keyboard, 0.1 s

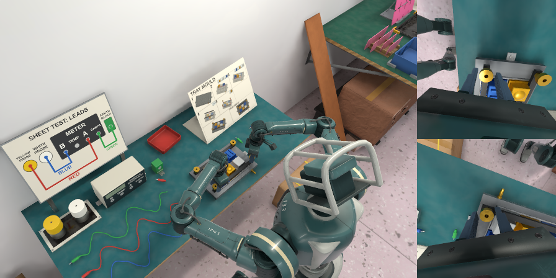R 273 1294 964, 1 100 0, -26 0 -97, 38. L 90 1293 793, 0 100 0, -59 0 81, 38. Base. Camera 1362, 3 77 64, 100 -4 0

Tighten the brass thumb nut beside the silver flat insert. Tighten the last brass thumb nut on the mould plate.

R> x14 L> x14
